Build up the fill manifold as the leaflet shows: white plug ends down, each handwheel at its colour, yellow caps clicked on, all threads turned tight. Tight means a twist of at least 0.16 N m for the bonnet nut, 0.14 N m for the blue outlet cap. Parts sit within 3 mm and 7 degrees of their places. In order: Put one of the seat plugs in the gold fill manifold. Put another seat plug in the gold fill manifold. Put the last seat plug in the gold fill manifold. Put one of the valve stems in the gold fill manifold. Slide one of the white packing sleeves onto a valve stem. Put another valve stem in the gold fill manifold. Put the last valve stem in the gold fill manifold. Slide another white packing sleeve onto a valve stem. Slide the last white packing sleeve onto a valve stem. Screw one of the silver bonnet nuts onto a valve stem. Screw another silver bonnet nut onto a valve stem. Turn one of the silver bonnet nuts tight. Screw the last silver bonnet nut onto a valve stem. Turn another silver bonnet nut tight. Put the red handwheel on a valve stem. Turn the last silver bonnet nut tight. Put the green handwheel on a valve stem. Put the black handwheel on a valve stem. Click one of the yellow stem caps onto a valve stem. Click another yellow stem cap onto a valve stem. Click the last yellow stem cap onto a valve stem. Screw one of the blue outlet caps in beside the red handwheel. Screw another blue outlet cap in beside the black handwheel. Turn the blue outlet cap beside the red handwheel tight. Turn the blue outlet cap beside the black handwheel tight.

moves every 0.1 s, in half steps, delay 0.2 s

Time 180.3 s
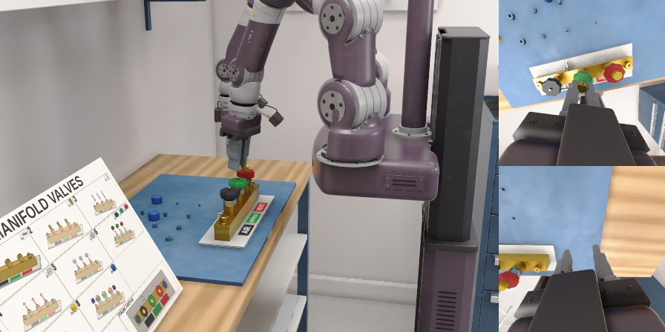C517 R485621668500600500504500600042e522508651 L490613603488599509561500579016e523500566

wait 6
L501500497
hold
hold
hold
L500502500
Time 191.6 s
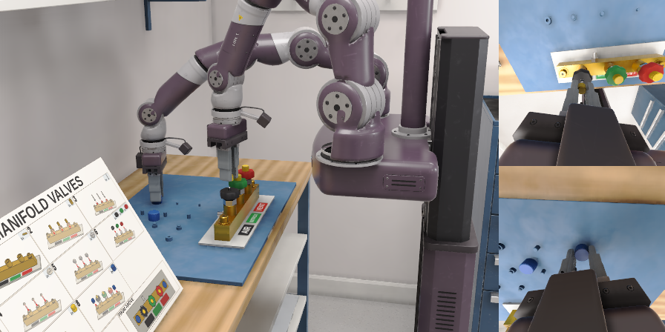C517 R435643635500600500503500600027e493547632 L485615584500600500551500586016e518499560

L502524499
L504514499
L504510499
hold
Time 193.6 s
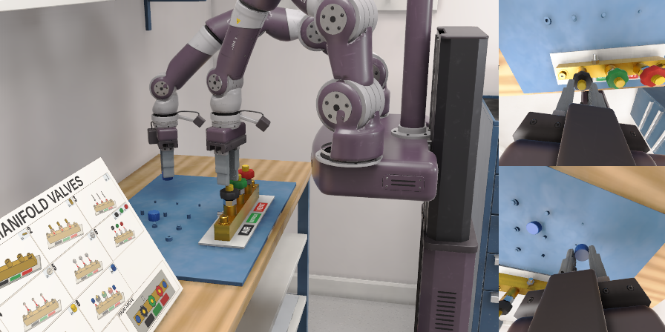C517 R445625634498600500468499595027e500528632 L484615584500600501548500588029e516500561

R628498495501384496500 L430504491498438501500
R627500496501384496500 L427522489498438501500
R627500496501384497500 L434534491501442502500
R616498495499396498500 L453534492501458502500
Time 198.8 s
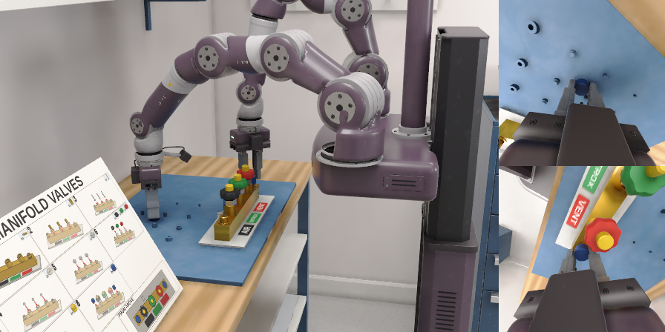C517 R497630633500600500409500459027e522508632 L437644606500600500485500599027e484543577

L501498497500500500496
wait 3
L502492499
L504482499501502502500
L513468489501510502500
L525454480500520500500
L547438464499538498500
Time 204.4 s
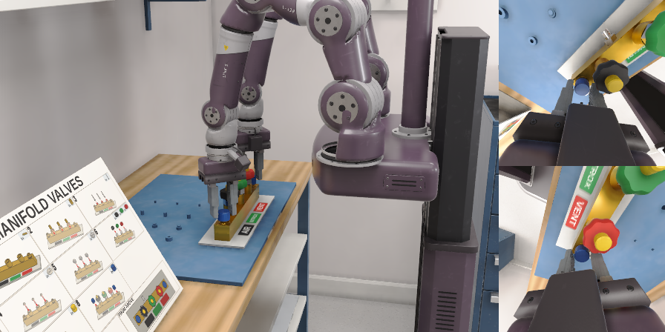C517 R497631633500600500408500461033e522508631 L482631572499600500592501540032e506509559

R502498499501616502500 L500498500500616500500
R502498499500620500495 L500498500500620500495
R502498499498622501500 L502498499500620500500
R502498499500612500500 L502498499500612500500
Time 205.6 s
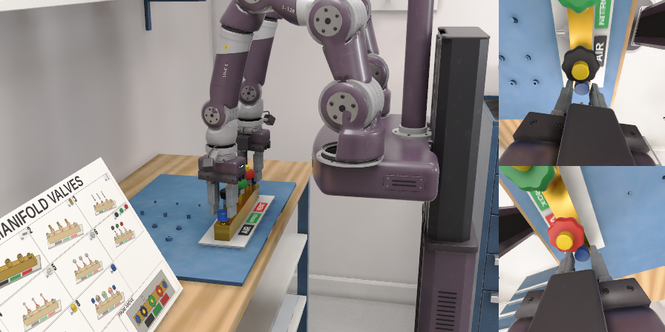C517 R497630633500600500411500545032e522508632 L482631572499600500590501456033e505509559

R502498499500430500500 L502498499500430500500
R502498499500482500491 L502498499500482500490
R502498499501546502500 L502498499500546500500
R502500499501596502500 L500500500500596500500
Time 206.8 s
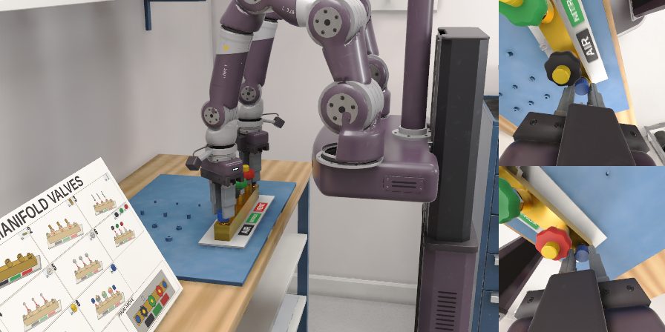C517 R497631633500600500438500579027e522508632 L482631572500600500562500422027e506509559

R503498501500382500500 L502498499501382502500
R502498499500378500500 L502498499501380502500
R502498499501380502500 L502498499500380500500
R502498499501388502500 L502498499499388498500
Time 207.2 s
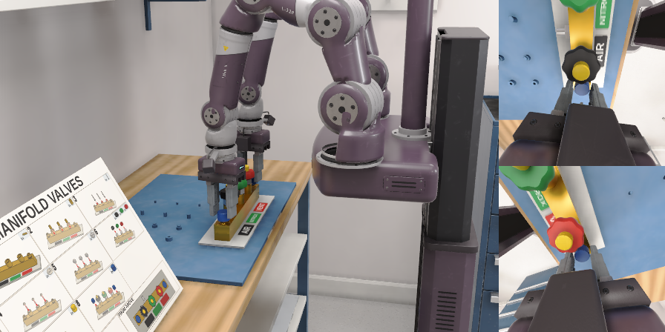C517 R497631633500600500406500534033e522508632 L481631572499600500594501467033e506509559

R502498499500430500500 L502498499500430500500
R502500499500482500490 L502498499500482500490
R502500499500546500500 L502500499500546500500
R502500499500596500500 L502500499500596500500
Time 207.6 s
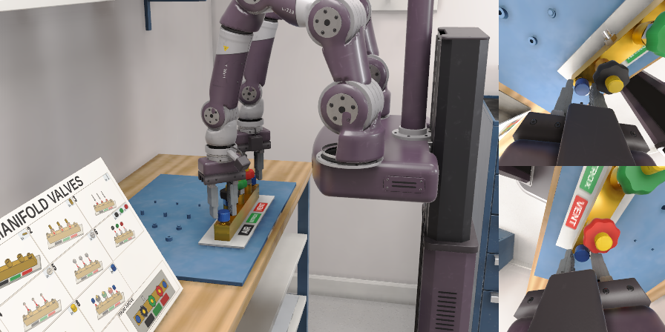C517 R497631633500600500408500461033e522508632 L481631572499600500592501540033e506509559

R502500499500618500500 L500500500500618500500
R502500499500620500494 L500500500500622500500
R502500499500620500500 L502500499500620500495
R502500499500614500500 L502500499500612500500
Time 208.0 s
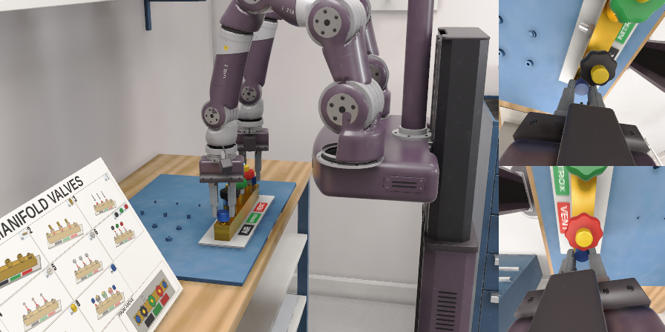C517 R497631633500600500401500516027e522508632 L482631572499600500599501485027e505509559

R502500499500572500500 L502500499500572500500
R502500499500518500510 L502500499500520500510
R502498499500454500505 L502500499500454500505
R502498499500406500500 L502498499500404500500
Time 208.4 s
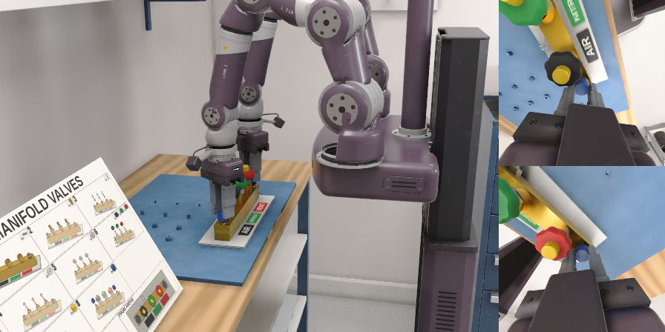C517 R497631633500600500438500579027e522508632 L482631572499600500562501422027e505509559

R502498499500384500500 L502498499500384500500
R502498499500380500500 L504498499500380500500
R502498499501378502500 L502498499500378500500
R502498499501388502500 L502498499500388500500
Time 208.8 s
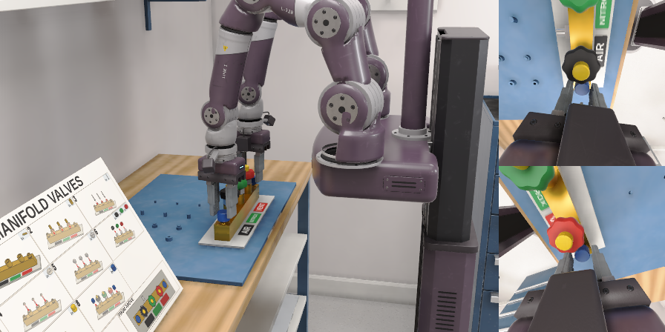C517 R497631633500600500406500534037e522508632 L481631572499600500594501466032e505509559

R502498499500430500500 L502500499500430500500
R502498499500482500491e496500501 L502500499500482500491e508504498
R500500500500546500500 L502498499500546500500
R500500500500596500500 L500498500500596500500
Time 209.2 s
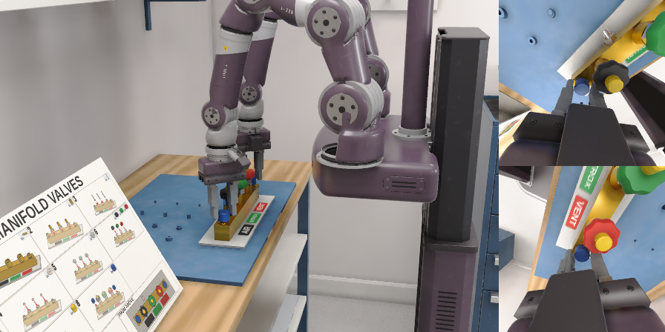C517 R497631633500600500407500464032e522508631 L482631572499600500593500537032e505509559

R502500499500618500500 L500498500500616500500
R502500499500622500495 L500498500500620500495
R502500499500620500500 L502498499500620500500
R502500499500612500500 L502498499501612502500
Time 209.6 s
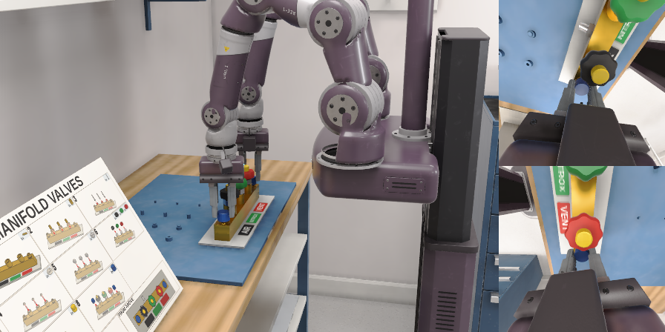C517 R497631633500600500401500516027e521508632 L482631571500600500599500485027e506510559

R502500499500570500500 L502498499500572500500
R502500499500526500500
hold
hold
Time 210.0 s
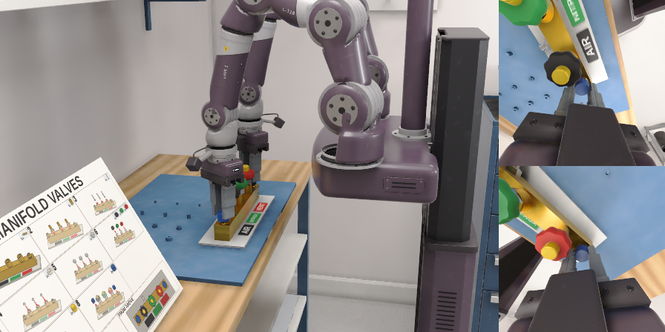C517 R497631633500600500438500579027e521508632 L482631572500600500562500422027e506509559

R504500499500450500510 L502498499500450500510
R504500499500400500506 L502498499500400500506
R502498499500380500500 L502498499501380502500
R500498500500380500500 L502498499500380500500
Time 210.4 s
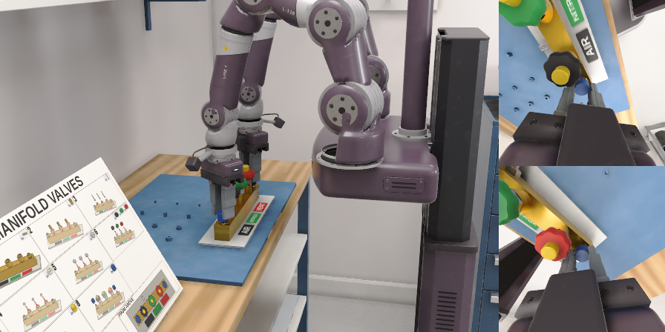C517 R497631633500600500437500578027e521508632 L482631572500600500564500423028e506509559

R502498499500380500500 L502498499500380500500
R502498499500388500500 L502498499500388500500
R502498499501428502500 L502498499500430500500
R503500501501482502490 L502498499500482500490
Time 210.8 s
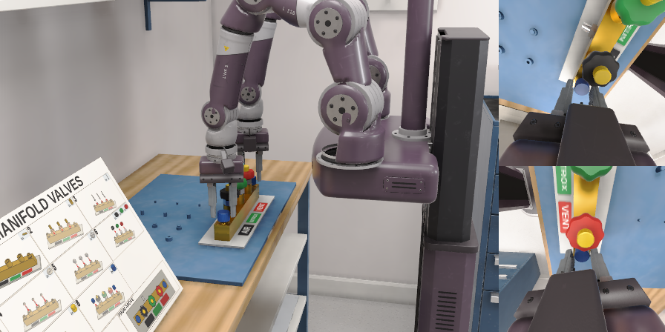C517 R497631633500600500401500490033e521508631 L481631571499600500599501511033e506509559

R503500501500546500500 L502500499500546500500
R502498499498596501500 L500500500500596500500
R502498499500618500500 L500500500500618500500
R502498499500622500495 L500500500500622500495
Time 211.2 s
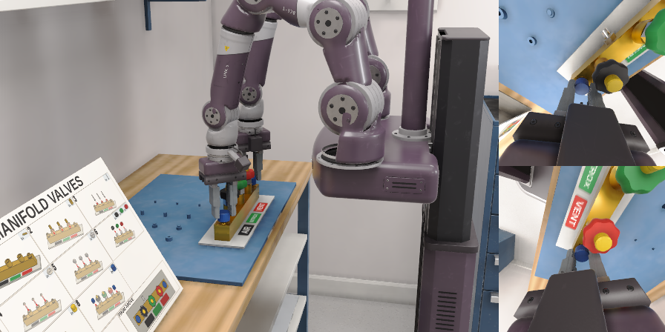C517 R497631633500600500406500465027e521508631 L482631571499600500593501536027e506509559

R502498499500622500500 L502500499500622500500
R502498499500612500500 L502500499500614500500
R502498499500570500500 L502500499500572500500
R502498499500518500510 L502500499500516500510
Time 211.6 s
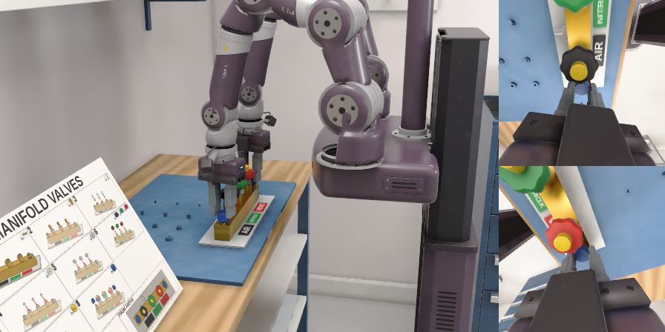C517 R497631633500600500418500557027e521508632 L482631571499600500583500444027e506509559

R502498499500456500505 L502500499500454500505
R502498499500406500500 L502500499500406500500
R502500499500382500500 L502498499500384500500
R502500499500380500500 L502498499500380500500
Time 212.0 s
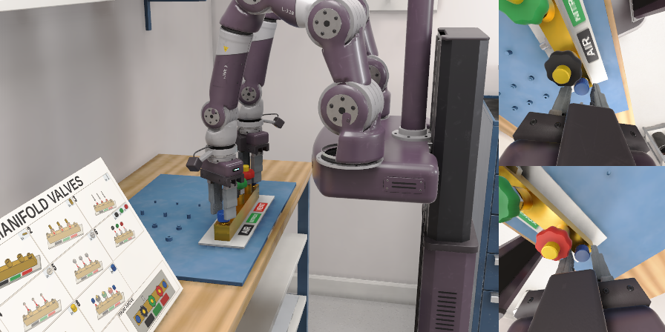C517 R497631633500600500429500570032e521508632 L482631571500600500572500430032e505509559

R502498499500380500500 L502498499500378500500
R502498499500386500500 L502498499500386500500
R502498499501428502500 L503498501500428500500
R502498499501482502491 L503498501500482500491
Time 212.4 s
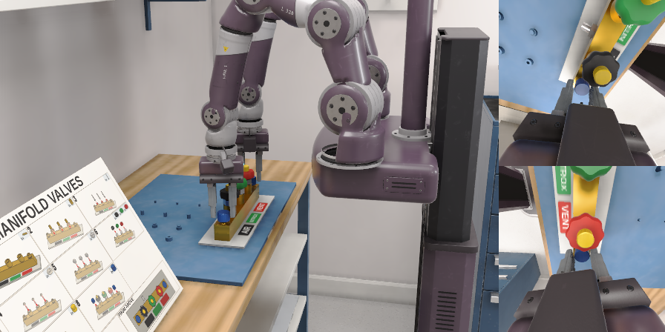C517 R497631633500600500400500490032e521508632 L481631571499600500599500511032e505509559

R502498499500546500500 L502498499500546500500
R502498499500596500500 L502498499500596500500
R502498499500616500500 L502498499500616500500
R502498499500620500500 L502498499500620500495
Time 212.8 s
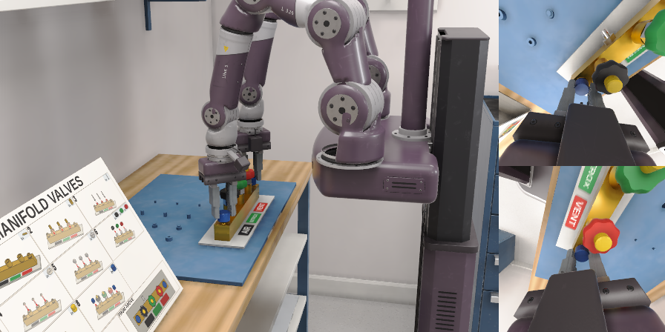C517 R497631633500600500404500473027e521508631 L482631572500600500596500528027e505509559

R502498499500622500495 L502498499500622500500
R502498499500612500500 L502498499500612500500
R502498499498570501500 L502498499500570500500
R502498499498518501510 L502498499500518500510
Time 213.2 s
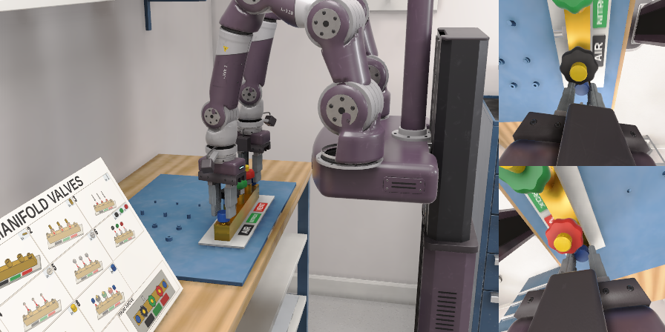C517 R497631633500600501418499557027e521508631 L482631572500600500582500443027e505509559

R504498499500456500506 L502498499500456500506
R502498499500406500500 L502498499500406500500
R502500499500382500500 L502500499500382500500
R502500499500378500500 L502500499500378500500
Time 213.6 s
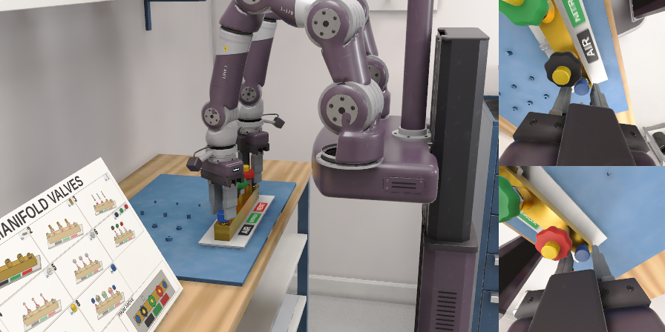C517 R497631633500600500429500570037e521508632 L482631572500600500572500430033e505509560

R502498499500380500500 L502498499500380500500
R502498499501388502500 L502498499500388500500
R503498501501428502500 L502498499500428500500
R503498501500482500490 L502498499500482500490
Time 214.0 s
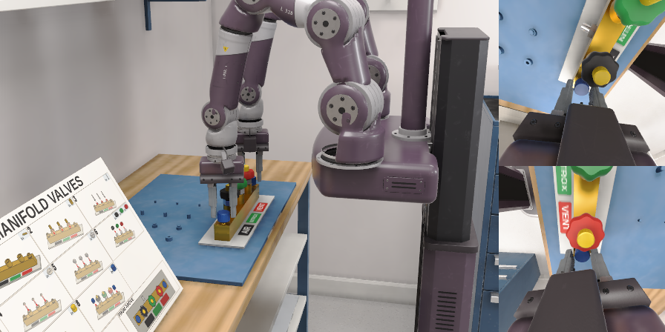C517 R497631633500600500400500490033e521508632 L482631572500600500599500511033e505509559

R502498499500546500500 L500498500500546500500
R502498499500596500500 L500500500500596500500
R502498499500616500500 L500500500501616502500
R502498499500620500495 L500500500501620502495
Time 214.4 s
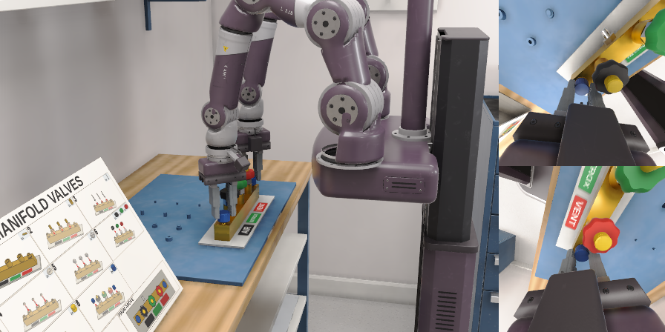C517 R497631633500600500404500473027e521508632 L482631572500600500596500528027e505509560

R502498499500622500500 L502498499500622500500
R502498499500612500500 L502498499500612500500
R502498499500570500500 L502498499500570500500
R502498499500518500510 L502498499501518502510
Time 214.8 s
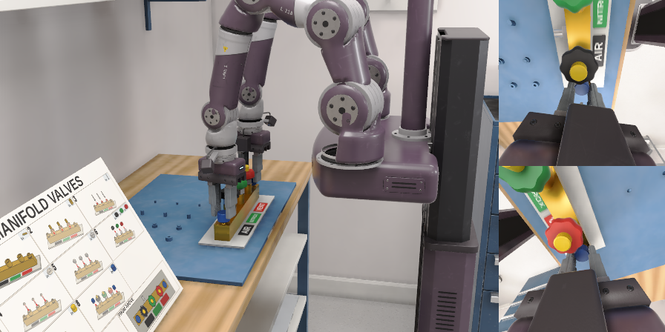C517 R497631633500600500418500557027e521508632 L482631572500600500582500443027e505509560

R502498499500456500505 L502498499501456502505
R502498499500406500500 L502498499500406500500
R502500499500382500500 L502500499500382500500
R502500499500378500500 L502500499500378500500
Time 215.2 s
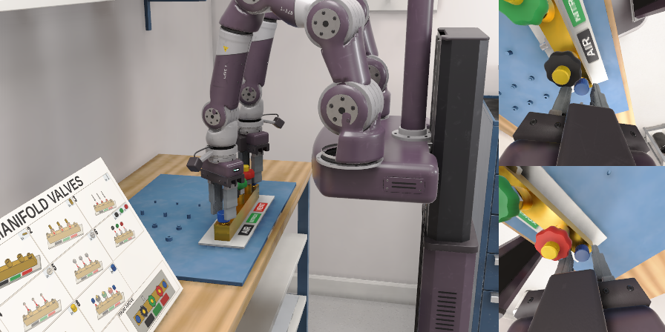C517 R497631633500600500429500570033e521508632 L482631572499600500572501430035e505509559

R502498499500380500500 L502498499500380500500
R502498499500388500500 L502498499500388500500
R502498499500428500500 L502498499500430500500
R502498499501482502491 L502498499500482500491
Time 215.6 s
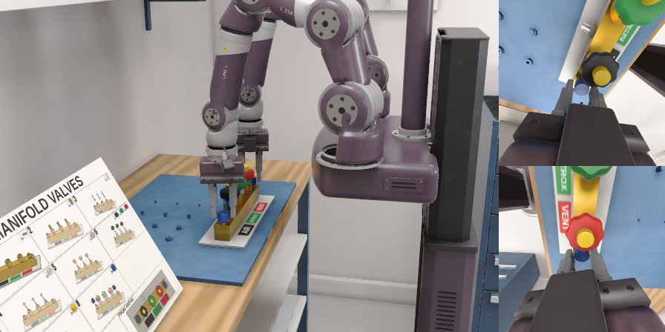C517 R497631633500600500401500490032e521508632 L482631572499600500599501511032e505509560

R502498499501546502500 L502498499500546500500
R502500499500596500500 L502500499500594500500
R502500499500616500500 L500500500500616500500
R502500499500620500495 L500500500500622500500
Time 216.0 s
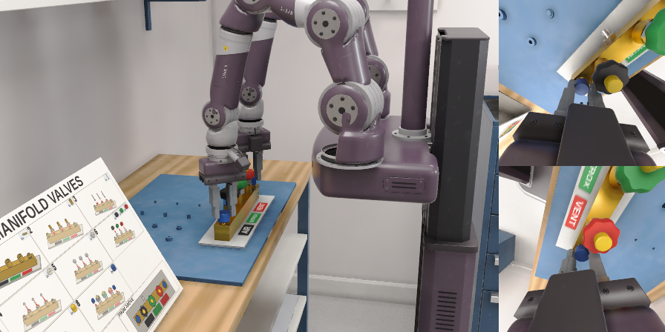C517 R497631633499600500404500473027e521508632 L482631572499600500596501527027e505509560

R502500499500622500500 L502500499500622500495
R502500499500612500500 L502500499500612500500
R502500499500570500500 L502500499500570500500
R502500499500518500510 L502500499500518500510
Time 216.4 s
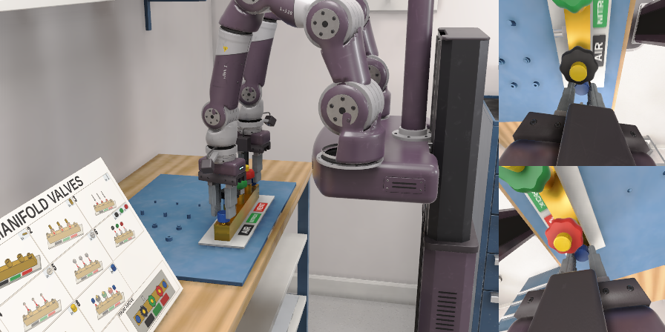C517 R497631633500600500418500557027e521508632 L482631572499600500582501443027e505509560

R502498499500456500506 L502498499500454500506
R502498499500406500500 L502498499500406500500
R502500499500382500500 L502498499500384500500
R502500499500378500500 L502498499500380500500
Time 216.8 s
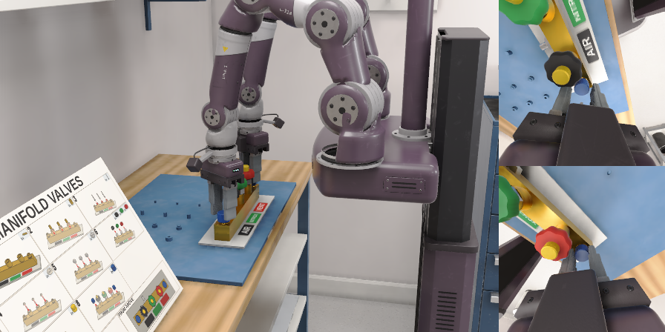C517 R497631633500600500429500570027e521508632 L482632572499600500572501431035e505509560

R502500499500380500500 L502498499500378500500
R502498499500388500500 L502500499500386500500
R502498499500430500500 L502500499500430500500
R502498499501474502500 L502498499500476500500
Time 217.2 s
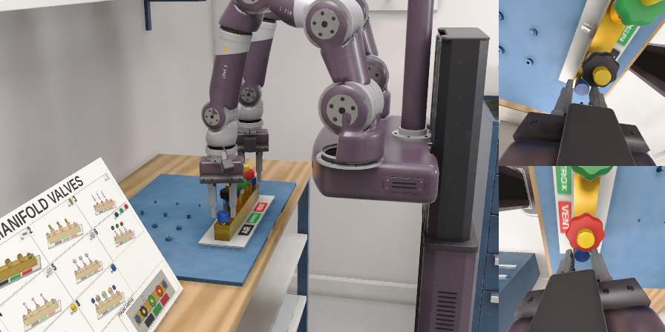C517 R497631633500600500401500490033e521509632 L482631572499600500599501511033e505509560

L502498499500496500500
hold
hold
R502498499500550500490 L502498499500550500490
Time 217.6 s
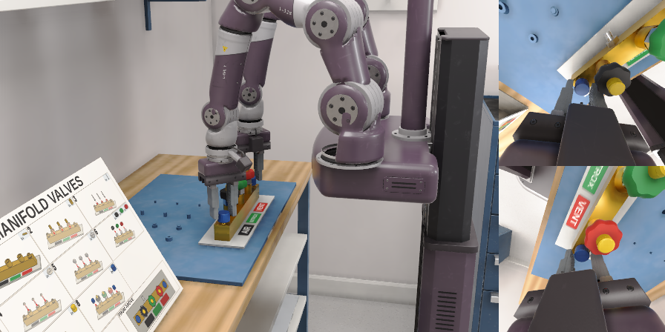C517 R497631633499600500409500459033e521508631 L482632572499600500591501542033e505509560

R502498499498600501500 L502498499500600500500
R502498499498620501500 L500498500500620500500
R502498499500620500500 L500498500500620500500
R502498499500620500495 L502498499500620500495
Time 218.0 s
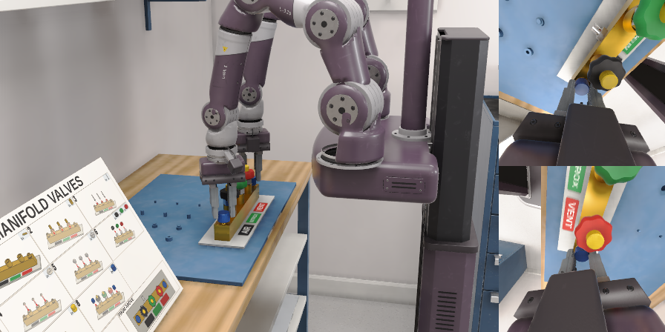C517 R497631633499600500400499494027e521508632 L482632572499600500600501507027e505509560

R502498499500612500500 L502498499500612500500
R502498499500570500500 L502498499500570500500
R502498499500518500510 L502498499500518500510
R502498499500456500506 L502498499500456500505
